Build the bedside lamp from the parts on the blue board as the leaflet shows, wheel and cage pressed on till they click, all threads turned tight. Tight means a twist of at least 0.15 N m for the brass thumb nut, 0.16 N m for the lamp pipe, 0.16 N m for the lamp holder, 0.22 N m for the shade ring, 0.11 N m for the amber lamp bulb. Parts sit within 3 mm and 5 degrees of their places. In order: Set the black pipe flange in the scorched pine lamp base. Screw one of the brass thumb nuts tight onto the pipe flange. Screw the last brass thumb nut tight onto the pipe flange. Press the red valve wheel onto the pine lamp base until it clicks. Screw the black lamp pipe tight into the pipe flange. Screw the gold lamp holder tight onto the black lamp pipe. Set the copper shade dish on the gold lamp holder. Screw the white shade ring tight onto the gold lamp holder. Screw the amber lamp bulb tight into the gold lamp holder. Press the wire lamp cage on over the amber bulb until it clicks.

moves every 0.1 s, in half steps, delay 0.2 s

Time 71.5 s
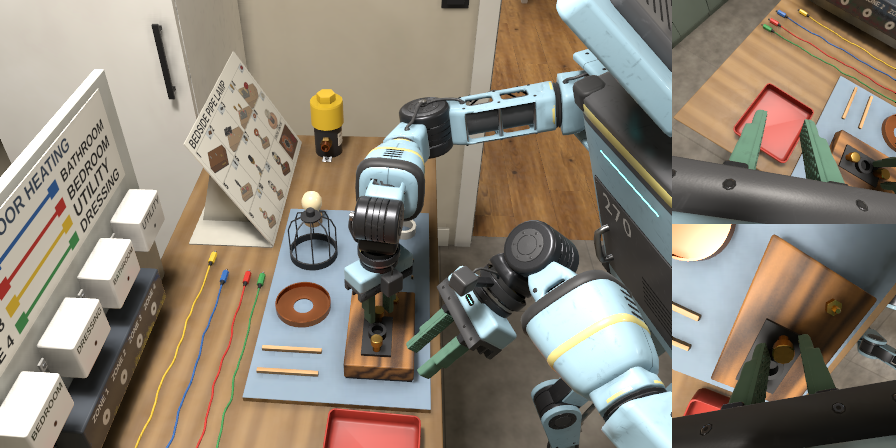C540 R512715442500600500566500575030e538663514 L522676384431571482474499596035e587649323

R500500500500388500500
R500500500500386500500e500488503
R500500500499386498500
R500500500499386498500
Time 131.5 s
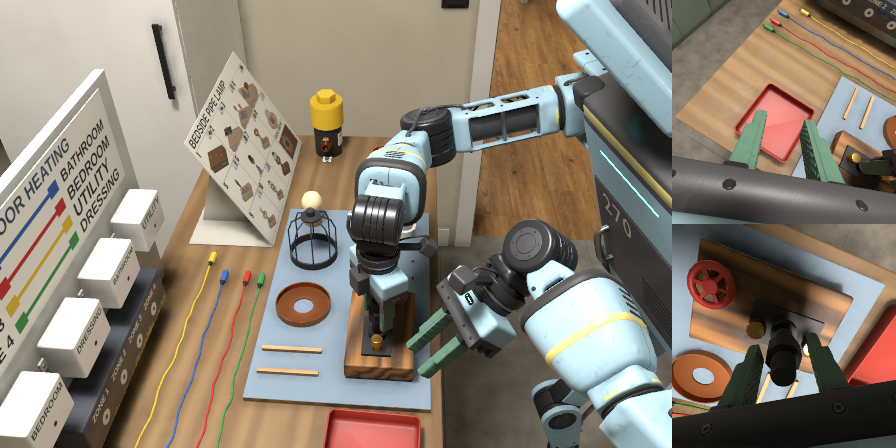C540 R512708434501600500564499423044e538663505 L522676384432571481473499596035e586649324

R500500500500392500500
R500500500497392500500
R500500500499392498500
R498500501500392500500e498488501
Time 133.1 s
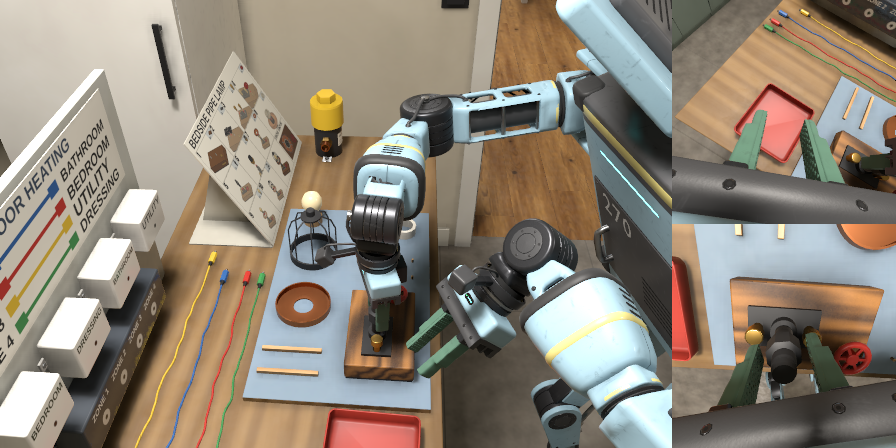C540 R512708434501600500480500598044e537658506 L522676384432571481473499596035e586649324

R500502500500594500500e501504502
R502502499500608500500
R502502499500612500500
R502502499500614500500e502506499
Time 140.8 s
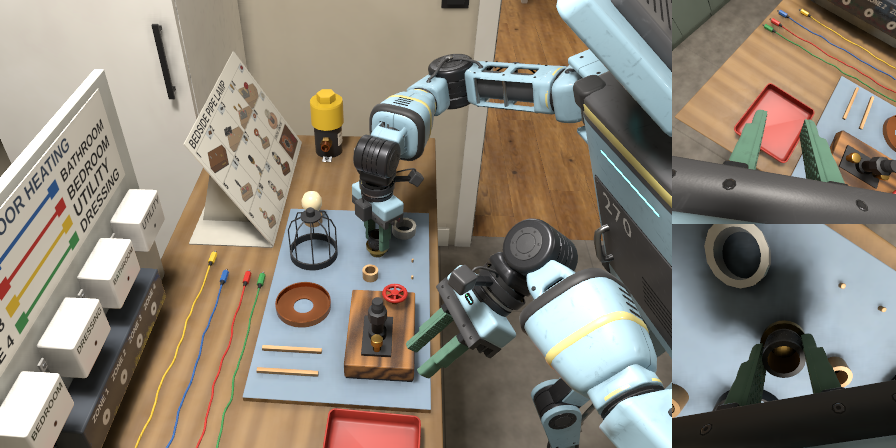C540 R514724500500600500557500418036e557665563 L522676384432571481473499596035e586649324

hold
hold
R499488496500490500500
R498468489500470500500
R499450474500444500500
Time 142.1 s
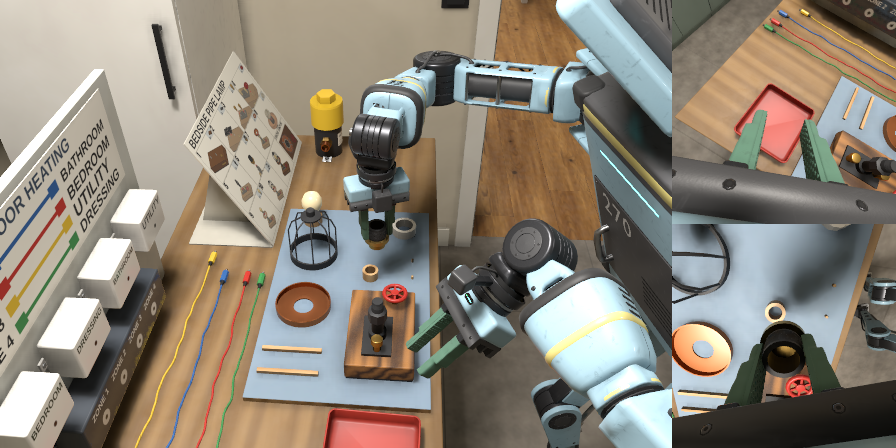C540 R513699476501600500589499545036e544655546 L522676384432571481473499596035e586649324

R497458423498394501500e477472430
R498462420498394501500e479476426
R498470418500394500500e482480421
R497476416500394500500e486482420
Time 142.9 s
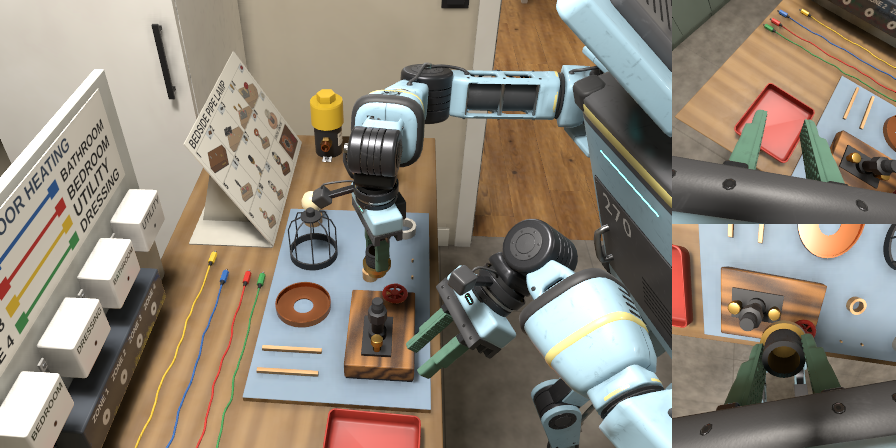C540 R512685443501600501461500592036e537646516 L522676384432571481473499596035e586649324

R498522473500462500500
R499520493498484501500
hold
hold
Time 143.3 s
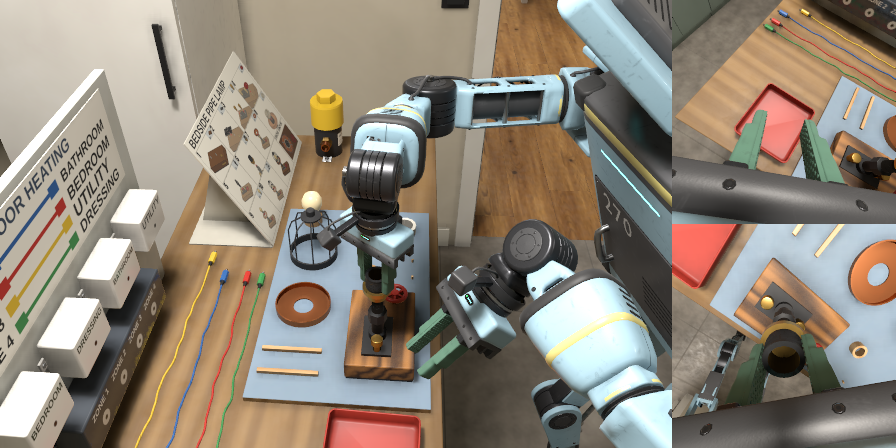C540 R511689434501600501426501568036e537647504 L522676384432571481473499596035e586649324

hold
hold
R500502500
R500506500
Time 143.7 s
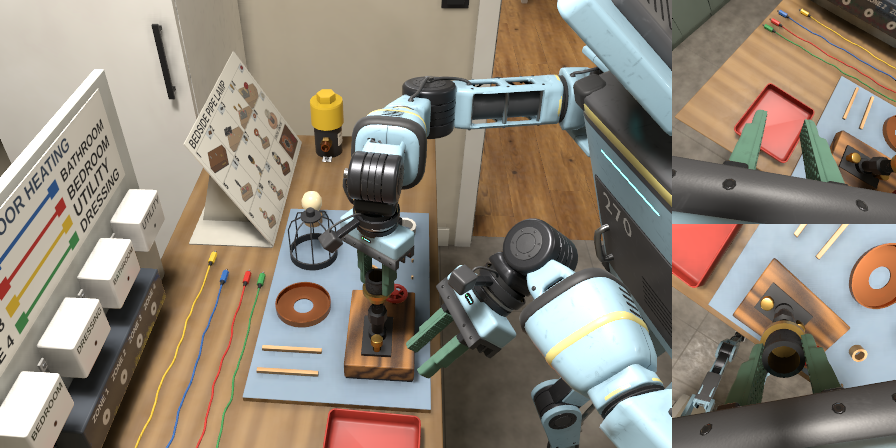C540 R511689434501600500426501567036e537647505 L522676384432571481473499596035e586649324

R502510499
R502512499
R500510500
R500510500
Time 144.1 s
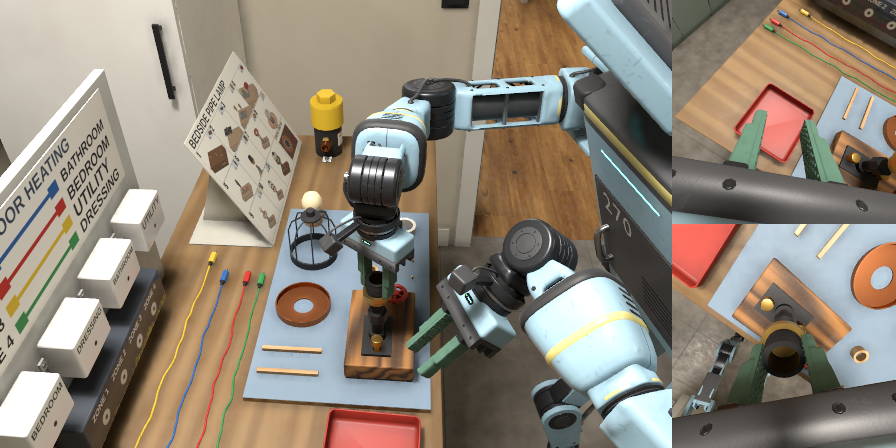C540 R511691434501600500426501567036e537649505 L522676384432571481473499596035e586649324

R500512500
R500510500
hold
hold
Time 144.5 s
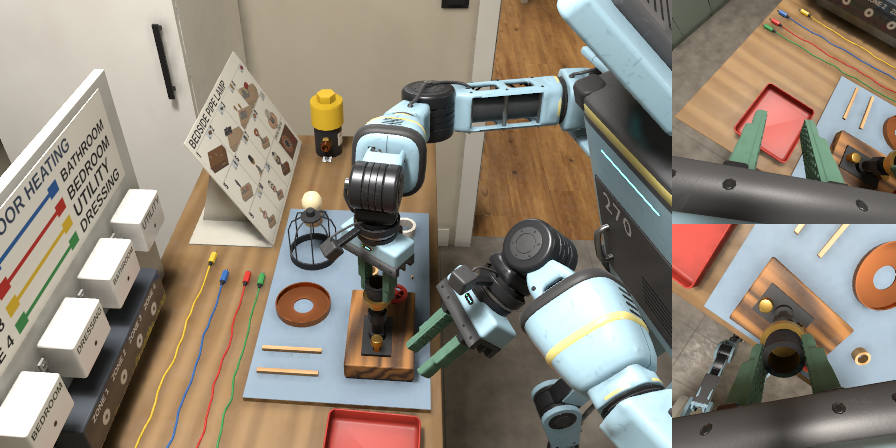C540 R511693434501600500426500567036e537650505 L522676385432571481473499596035e586649324

R499502498500532500500
R499502498498568501500
R499502498500592503500e500498503
R499502498501608502500
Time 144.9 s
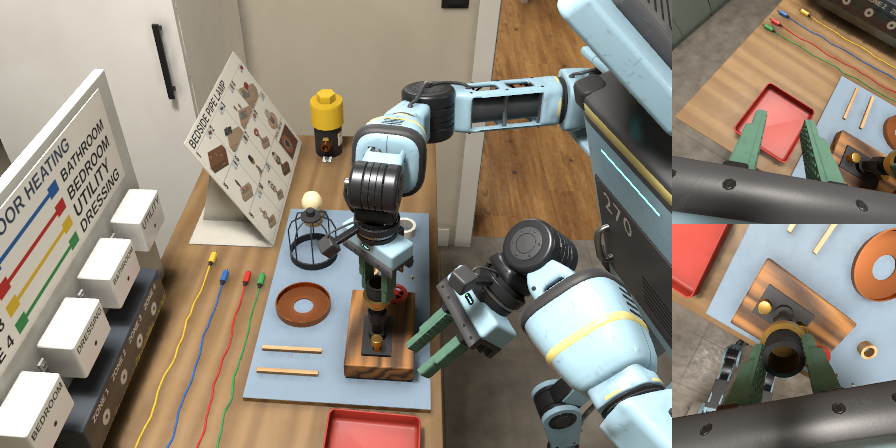C540 R511693434501600500438500578036e537650505 L522676385432571481473499596035e586649324

R500502500500614500500
R500502500500614500500
R500502500502612499500e500500500
R500502500502612499500
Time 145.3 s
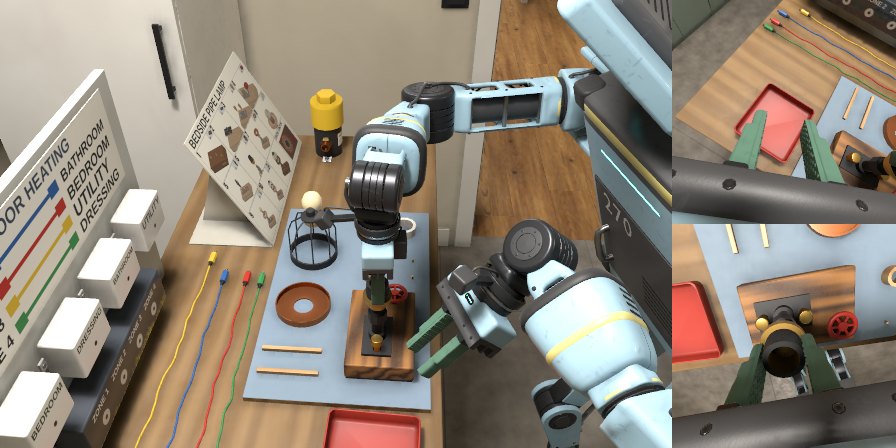C540 R511693434501600500514500599036e537650505 L522676384432571481473499596035e586649324

R500502500502614499500
R500502500502614499500
R500502500502614499500e502500499
R500502500502612499500
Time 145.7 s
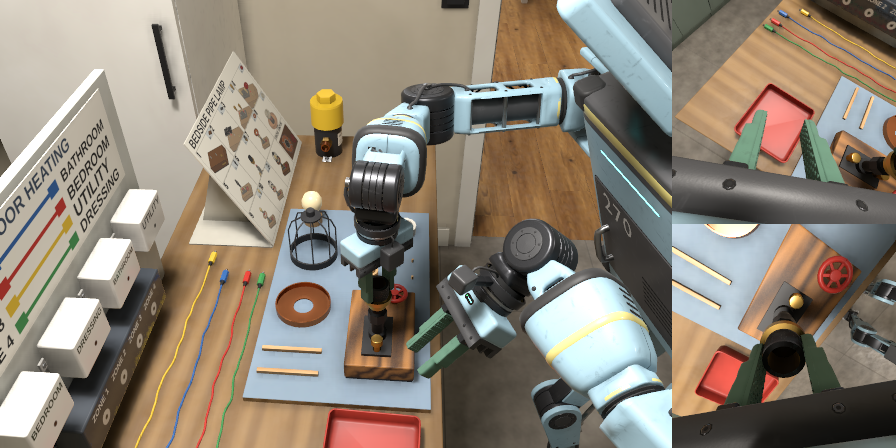C540 R511693434501600499584500555036e537651505 L522676384432571481473499596035e586649324

R502502499502612499500
R502502499502614499500
R502502499502614499500e500502500
R502502499500612500500
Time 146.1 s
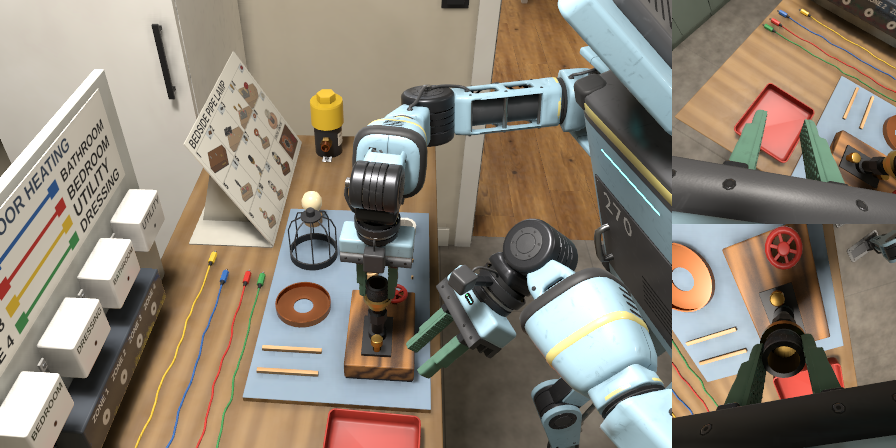C540 R511693434500600500593500462036e537652505 L522676385432571481473499596035e586649324

R502502499500612500500
R502502499500614500500e500504500
R502502499500614500500
R502502499500612500500
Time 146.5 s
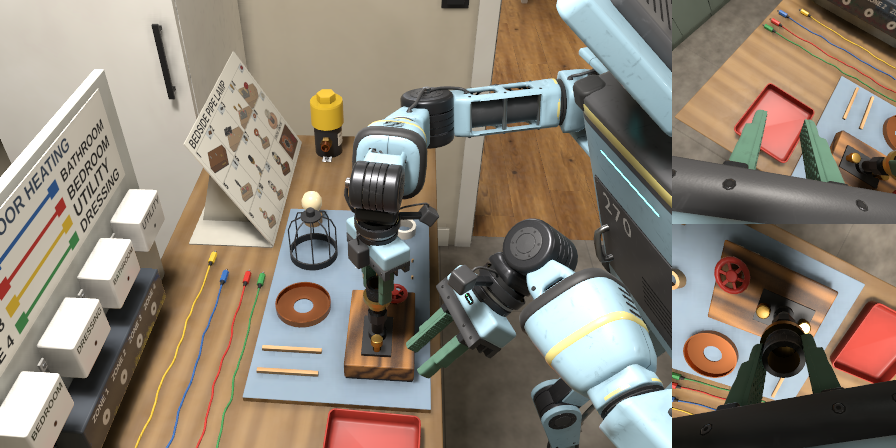C540 R511693434500600500542500409036e537653505 L522676384432571481473499596035e586649324

R502502499500612500500e502506499
R502502499500614500500
R502502499500614500500
R502502499500612500500e500506497
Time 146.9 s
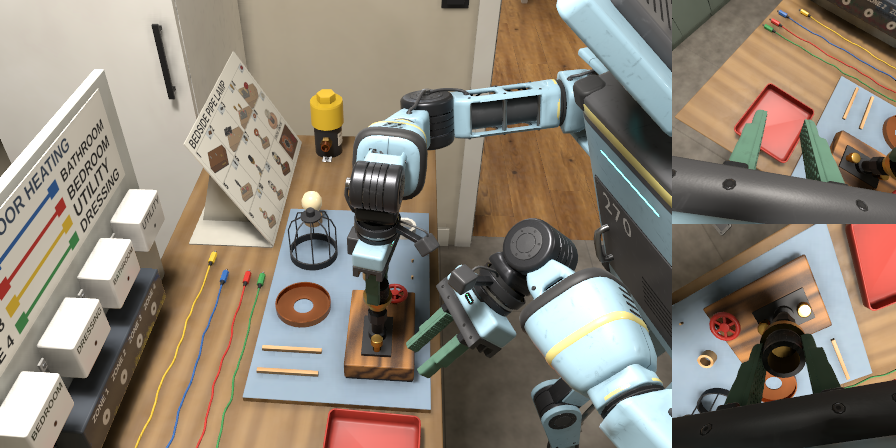C540 R511693434500600500459500409036e537654505 L522675385432571481473499596035e586649324

R502502499500612500500
R502502499500606500500
R502502499500566500500
hold
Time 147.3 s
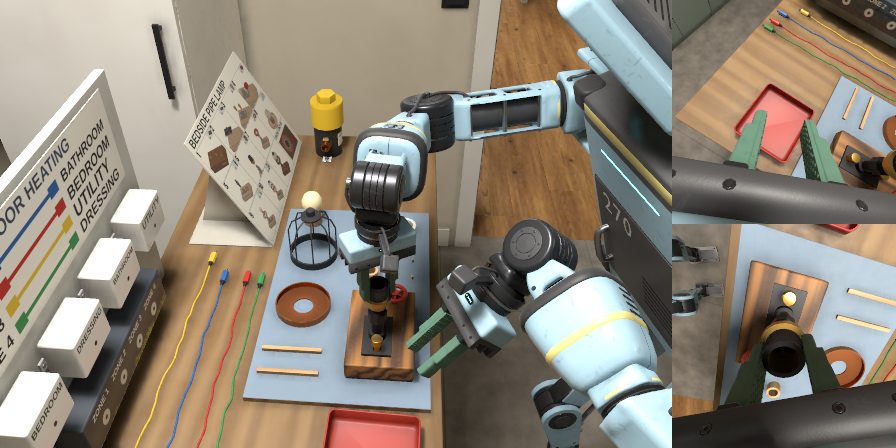C540 R511693434500600500402500480036e537656504 L522676385432571481473499596035e586649324

R502502499502504499500
hold
hold
R500500500500500500500
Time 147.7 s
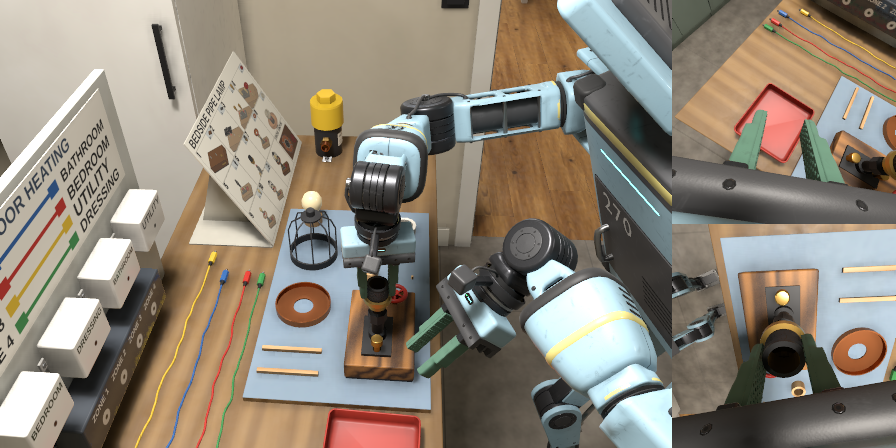C540 R511693434500600500400500491036e537656504 L522676384432571481473499596035e586649324

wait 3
R502500499499466498512
R502500499499430498500
R502500499500410500500e498476504
R500500500500398500500
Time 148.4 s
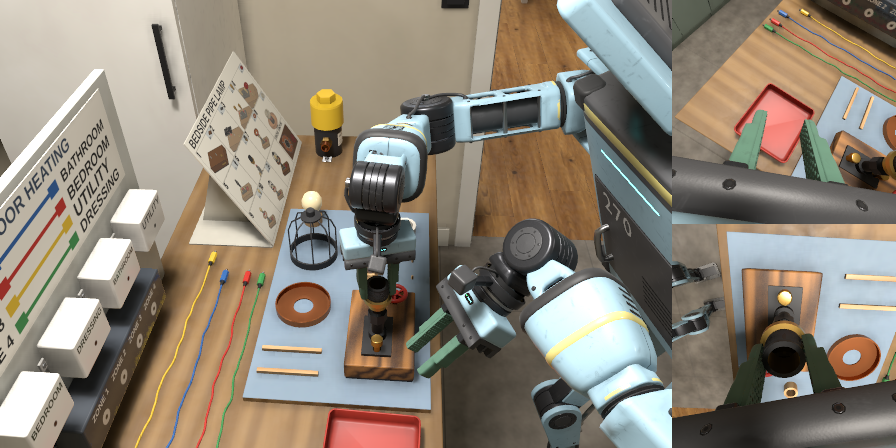C540 R511694434500600500406500466048e537656504 L522676384432571481473499596035e586649324

R500498500500392500500e498482504
R500502500500392500500
R497498500500392500500
R500500500499390498500
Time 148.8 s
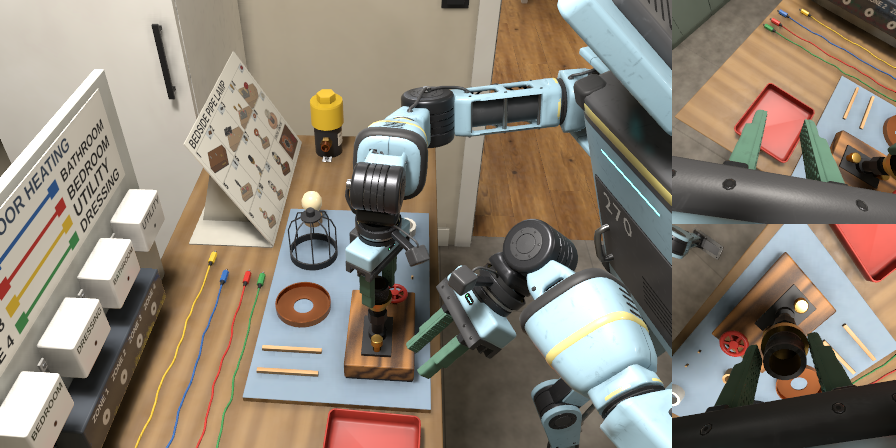C540 R511694434500600500458500409048e537652505 L522676384432571481473499596035e586649324

R502502499499390498500e500494503
R500502500500392500500
R500498500500392500500
R500498500500390500500
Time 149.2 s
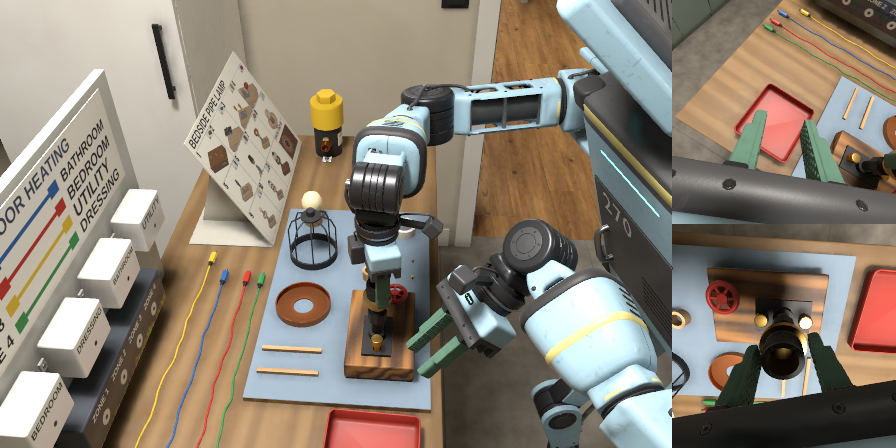C540 R512694434501600500529499404048e537652505 L522676384432571481473499596035e586649324

R500500500500390500500e501494502
R500500500500392500500
R500500500500392500500
R500502500500390500500
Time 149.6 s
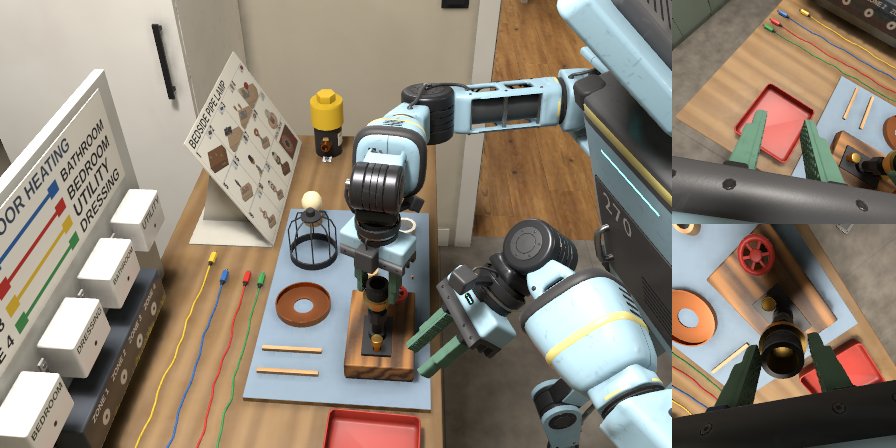C540 R512693434501600500590499457048e537651505 L522676384432571481473499596035e586649324

R500500500500390500500e500494503
R500500500500392500500
R500500500499392498500
R500500500499392498500
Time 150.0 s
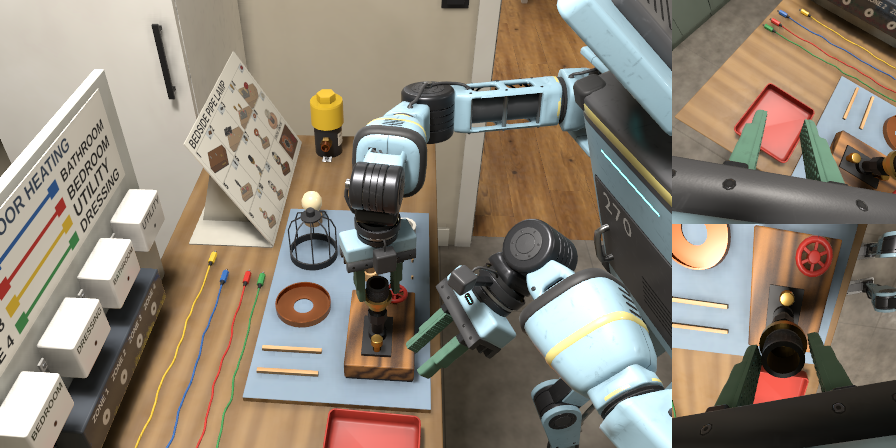C540 R512694434501600500593499537048e537650505 L522676384432571481473499596035e586649324

R500500500500390500500e500494500
R500500500498390501500
R500500500498392501500
R500500500500400500500
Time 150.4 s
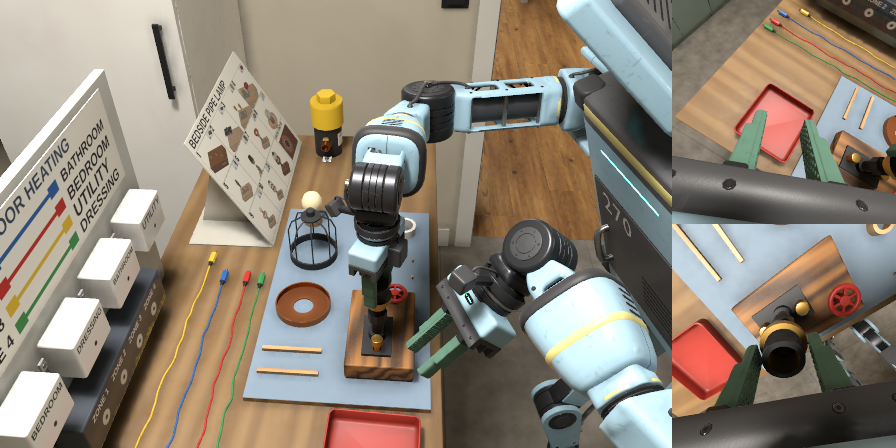C540 R512693434501600500525500597048e537649505 L522676384432571481473499596035e586649324

R500500500500436500500
hold
hold
R500500500500500500500
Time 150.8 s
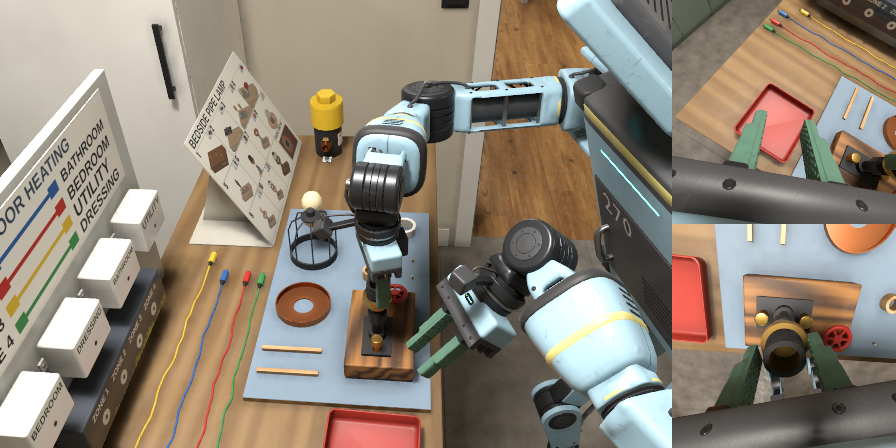C540 R512694434501600500477500597048e537650505 L522676384432571481473499596035e586649324

hold
R500500500500506500477e500492500
R500500500500532500500
R500500500500564500500
R500502500500588500500
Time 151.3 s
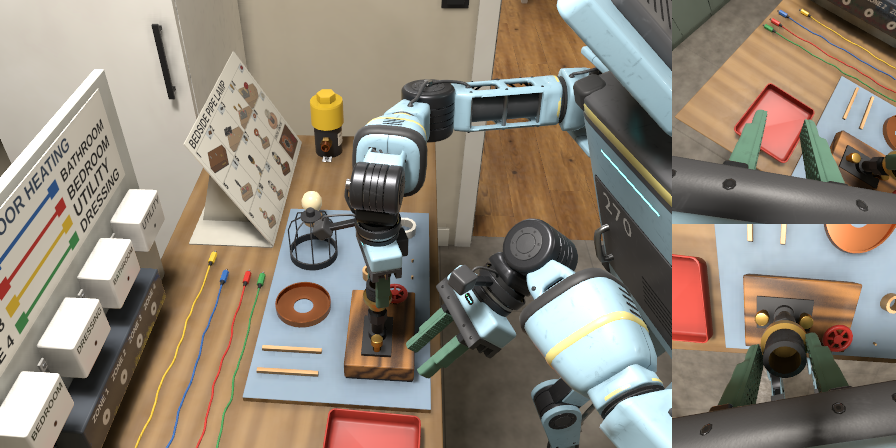C540 R511694434501600500487500599036e537649506 L522676384432571481473499596035e586649324

R500502500502602499500e500500500
R500502500502608499500
R500502500500608500500
R500502500500608500500
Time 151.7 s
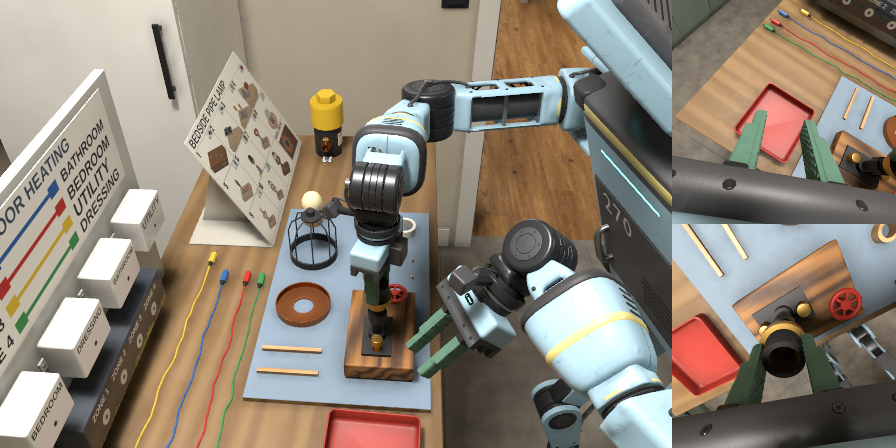C540 R511694434501600500557500582036e537650506 L522676384432571481473499596035e586649324

R500502500502610499500e502500499
R500502500502610499500
R500502500502610499500
R500502500502608499500
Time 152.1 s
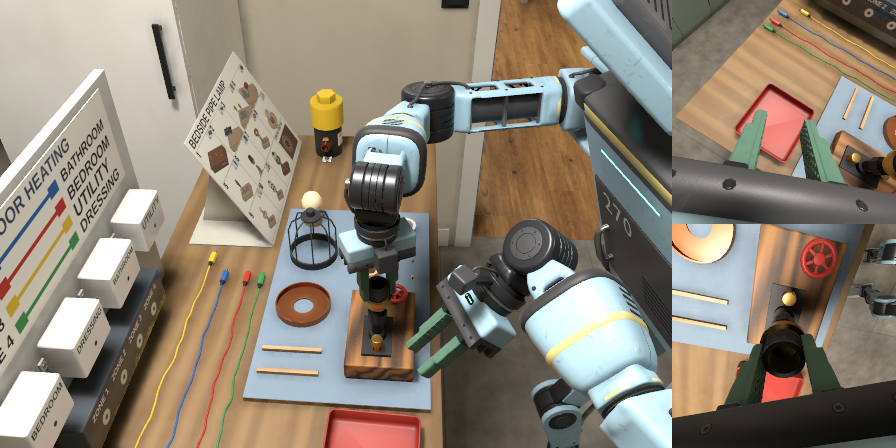C540 R511694434500600500597500524036e537650505 L522676384432571481473499596035e586649324

R502502499500608500500e500500500
R502502499500610500500
R502502499500610500500
R502502499500608500500e500502500
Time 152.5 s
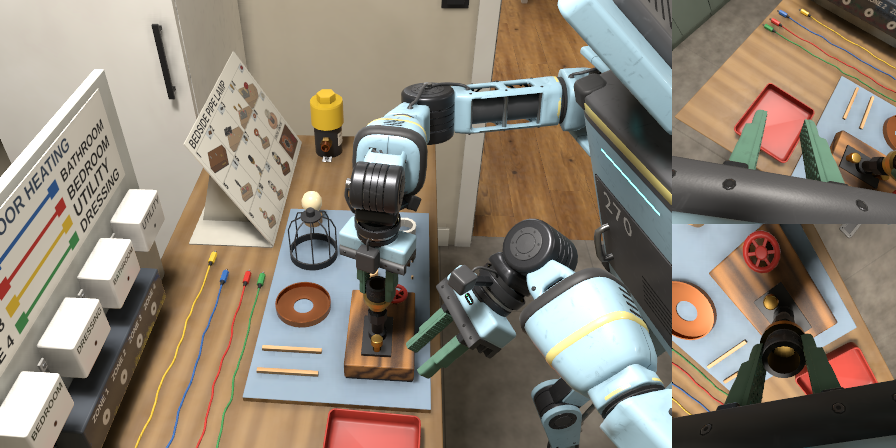C540 R511694434500600500577500436036e537651505 L522676385432571481473499596035e586649324

R502502499500608500500
R502502499500608500500
R502502499500608500500
R502502499500610500500e500502500
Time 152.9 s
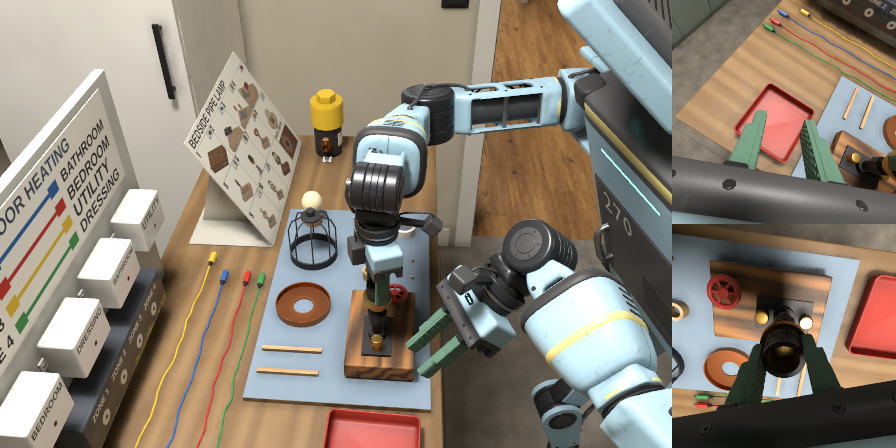C540 R511694434500600500506500400036e537652505 L522676385432571481473499596035e586649324

R502502499500610500500
R502502499500608500500
R502502499500608500500
R502502499502610499500e500502497
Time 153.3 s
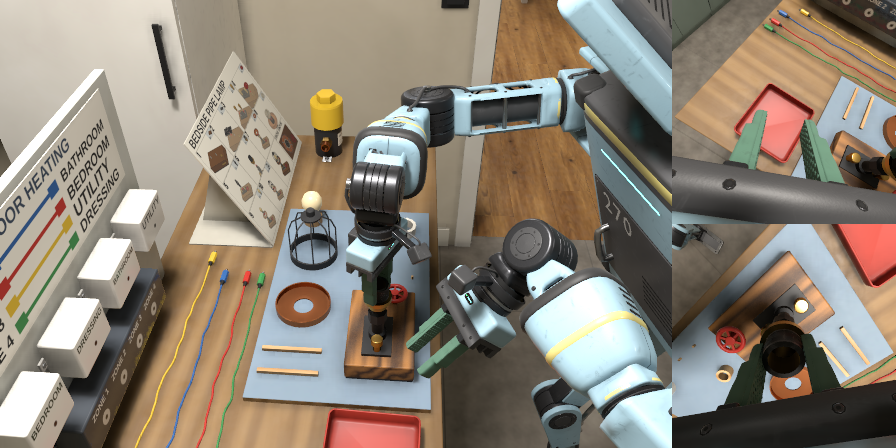C540 R511694434500600500438500422036e537652505 L522676384432571481473499596035e586649324

R502502499502602499500
R502502499500562500500
R502502499500522500500
hold
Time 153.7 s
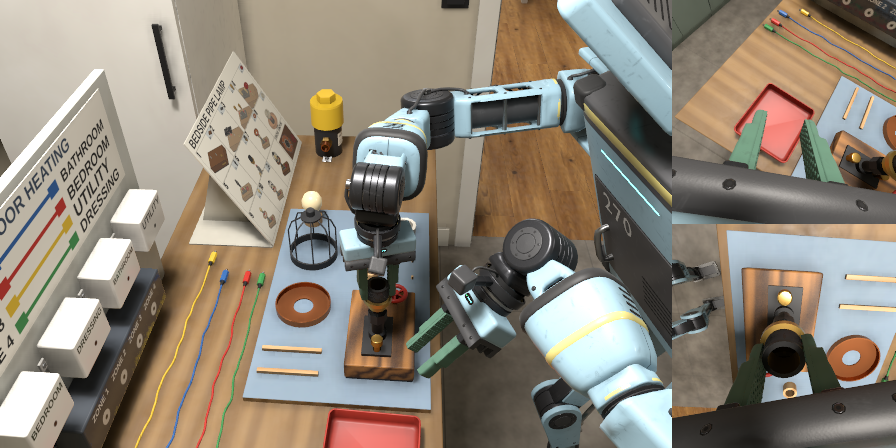C540 R511694434500600500401500488036e537654505 L522676384432571481473499596035e586649324

hold
R500500500500500500500
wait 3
R502500499500466500512
R502500499500432500500
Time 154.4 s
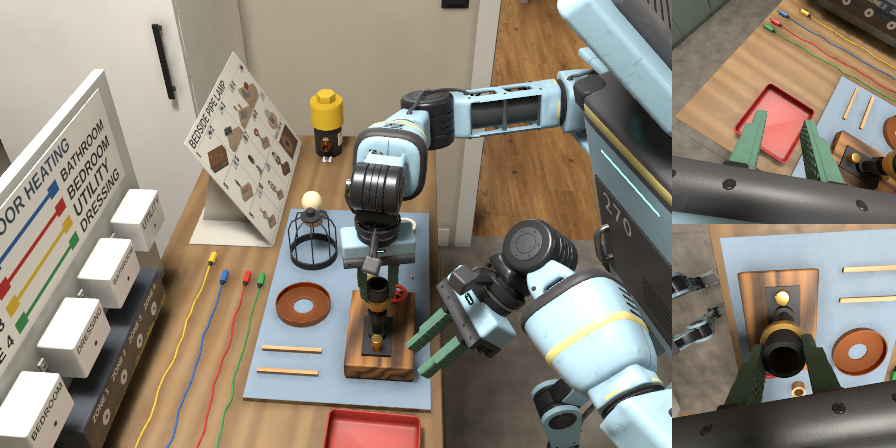C540 R511694434500600500400500491036e537654505 L522676384432571481473499596035e586649324

R502500499499410498500
R500500500499398498500
R498500501500392500500e498490501
R500500500500390500500
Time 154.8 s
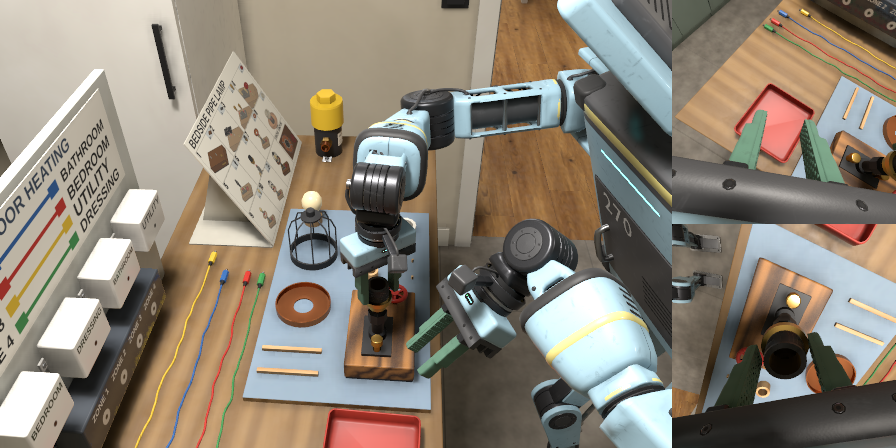C540 R512694434501600500425500433048e537654505 L522676384432571481473499596035e586649324

R499500498500390500500
R500500500500392500500
R500500500500392500500e500492503
R500500500500390500500
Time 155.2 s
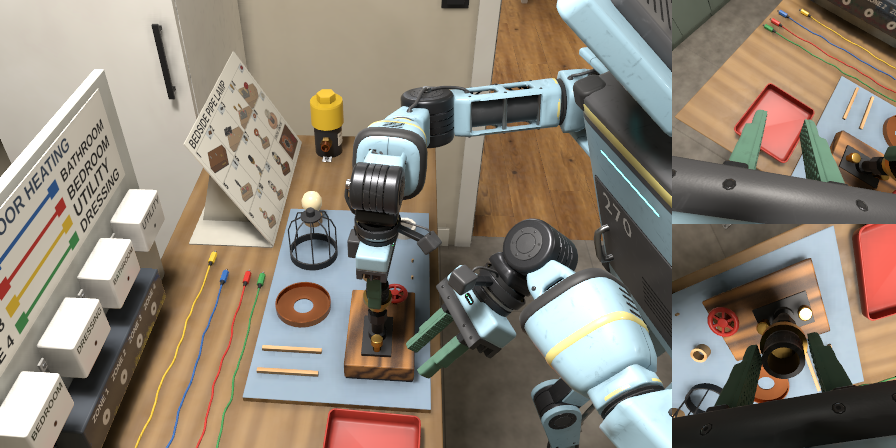C540 R512694434500600500499500400048e537653505 L522676384432571481473499596035e586649324

R500500500500390500500
R500500500499392498500
R500500500499392498500e501494502
R500500500500392500500
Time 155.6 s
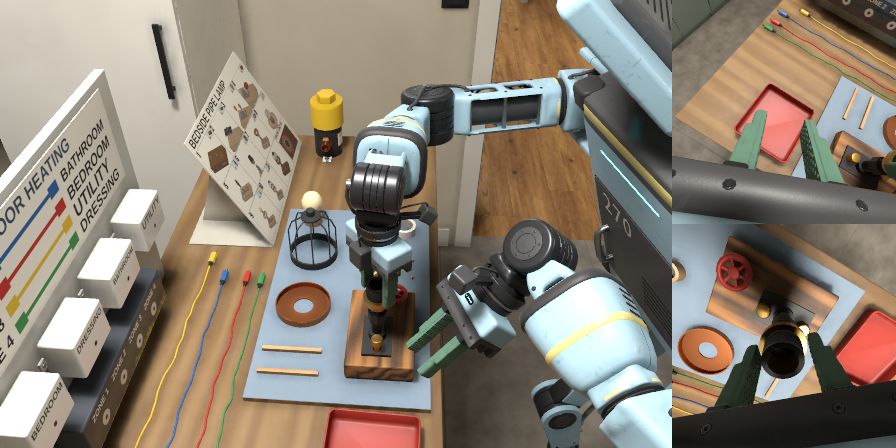C540 R512694434501600500573499431048e537652505 L522676384432571481473499596035e586649324

R500500500500390500500
R500502500500390500500
R500500500498392501500e498494501
R500500500500392500500
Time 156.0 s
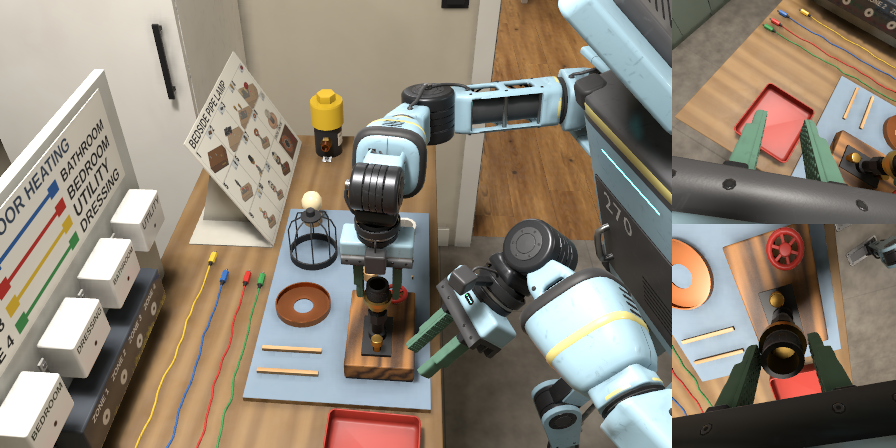C540 R512694434501600500600499507048e537651505 L522676384432571481473499596035e586649324

R500500500500390500500
R500498500500390500500
R500500500500392500500e500494503
R500500500499392498500
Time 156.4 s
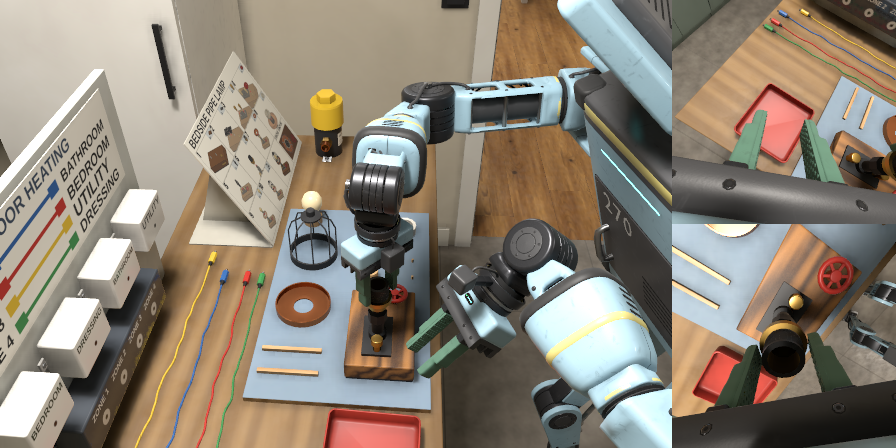C540 R512694434501600500570499572048e537650505 L522676384432571481473499596035e586649324

R500500500499390498500
R500500500500398500500
R500500500500438500500
R500500500500478500500
